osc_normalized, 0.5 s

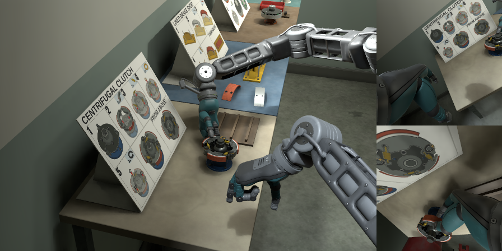R 511 -273 58, -10 99 -8, 1 -8 -100, 4, tips 16 33 124, 16 59 125, 7 45 63, -10 43 56. L 469 118 159, 0 0 -100, -95 30 0, 56, tips 15 2 124, 15 -95 126, 6 -44 74, -10 -40 66. Base. Camera 656 793 802, -6 -84 -55, -100 7 1

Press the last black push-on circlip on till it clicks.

[0.003, 0.021, 0.017, 0.000, 0.000, 0.000, 1.00, 0.000, 0.000, 0.000, 0.000, 0.000, 0.000, 0.000, 0.000, 0.000, 0.000, 0.000, 0.000, 0.000, 0.000, 0.000, 0.000, 0.000, 0.000, -0.17, 0.000, 0.000, 0.000, 0.000, 0.000, 0.000, 0.000, 0.000, 0.000, 0.000, 0.000, 0.000, 0.000, 0.000, 0.000]
